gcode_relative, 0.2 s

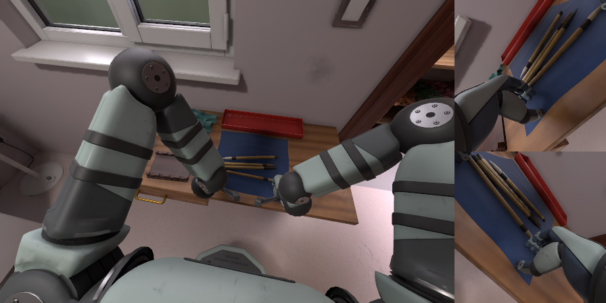R 389 -115 813, -1 0 -100, 100 0 -1, 30, tips 13 18 104, 17 60 106, 3 61 105, -10 61 102. L 396 90 815, 1 0 -100, -100 0 -1, 29, tips 12 -19 105, 18 -61 105, 3 -61 105, -11 -61 102. Base. Head 10 55. Camera 125 12 1408, 56 10 -82, 17 -98 0

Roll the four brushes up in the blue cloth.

T1 G91 G1 X0.0 Y0.0 Z0.0 A0.0 B0.0 C0.0 S30.2
T2 G91 G1 X0.4 Y-0.1 Z-2.3
